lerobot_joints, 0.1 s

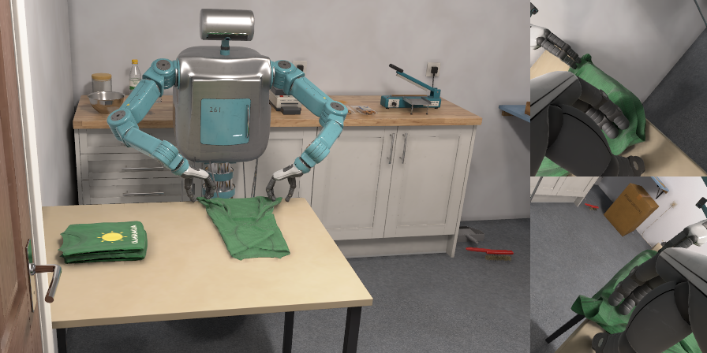R joints 62 36 -63 76 105 -72 -76, 490 -140 21, -3 13 -99, -21 97 13, 34, tips 15 22 124, 21 71 125, 4 71 125. L joints 73 35 -78 70 112 -69 -80, 510 147 16, -2 -6 -100, 23 97 -6, 33, tips 15 -23 124, 21 -71 125, 4 -71 125. Torso joints 277. Base. Camera 2483 -382 856, -91 22 -35, 21 98 5
{"right_j1.pos": 62.3, "right_j2.pos": 36.2, "right_j3.pos": -63.1, "right_j4.pos": 76.4, "right_j5.pos": 104.6, "right_j6.pos": -72.3, "right_j7.pos": -76.5, "right_grip.pos": 36, "right_thumb_x.pos": 15.5, "right_thumb_y.pos": 22.2, "right_thumb_z.pos": 124.0, "right_index_x.pos": 20.9, "right_index_y.pos": 71.2, "right_index_z.pos": 125.1, "right_middle_x.pos": 4.0, "right_middle_y.pos": 71.3, "right_middle_z.pos": 125.2, "left_j1.pos": 72.8, "left_j2.pos": 34.6, "left_j3.pos": -78.4, "left_j4.pos": 69.8, "left_j5.pos": 111.9, "left_j6.pos": -68.6, "left_j7.pos": -80.4, "left_grip.pos": 35, "left_thumb_x.pos": 14.9, "left_thumb_y.pos": -22.7, "left_thumb_z.pos": 124.2, "left_index_x.pos": 21.2, "left_index_y.pos": -70.9, "left_index_z.pos": 125.3, "left_middle_x.pos": 3.9, "left_middle_y.pos": -71.2, "left_middle_z.pos": 125.2, "t1.pos": 276.6, "forward.pos": 0.0, "left.pos": 0.0, "turn_left.pos": 0.0}

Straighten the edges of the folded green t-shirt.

{"right_j1.pos": 62.3, "right_j2.pos": 36.2, "right_j3.pos": -63.2, "right_j4.pos": 76.7, "right_j5.pos": 104.3, "right_j6.pos": -72.2, "right_j7.pos": -76.2, "right_grip.pos": 31, "right_thumb_x.pos": 15.5, "right_thumb_y.pos": 25.2, "right_thumb_z.pos": 124.0, "right_index_x.pos": 20.9, "right_index_y.pos": 68.7, "right_index_z.pos": 125.1, "right_middle_x.pos": 4.0, "right_middle_y.pos": 67.8, "right_middle_z.pos": 125.2, "left_j1.pos": 72.7, "left_j2.pos": 34.5, "left_j3.pos": -78.4, "left_j4.pos": 69.6, "left_j5.pos": 111.9, "left_j6.pos": -68.5, "left_j7.pos": -80.4, "left_grip.pos": 30, "left_thumb_x.pos": 14.9, "left_thumb_y.pos": -25.6, "left_thumb_z.pos": 124.1, "left_index_x.pos": 21.2, "left_index_y.pos": -67.4, "left_index_z.pos": 125.3, "left_middle_x.pos": 3.9, "left_middle_y.pos": -67.7, "left_middle_z.pos": 125.2, "t1.pos": 276.5, "forward.pos": 0.1, "left.pos": 0.0, "turn_left.pos": 0.0}
